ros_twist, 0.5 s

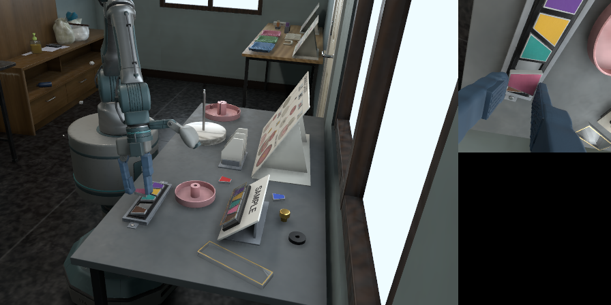R 447 -349 69, 27 -20 -94, 89 43 16, 34. Base. Camera 1051 -1055 648, -40 80 -45, 88 48 5

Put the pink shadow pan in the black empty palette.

twist: {linear: {x: 0.003, y: 0.001, z: -0.014}, angular: {x: 0.15, y: 0.00, z: -0.20}}
gripper: {position: 0.024}
cmd_vel: {linear: {x: 0.000, y: 0.000}, angular: {z: 0.000}}
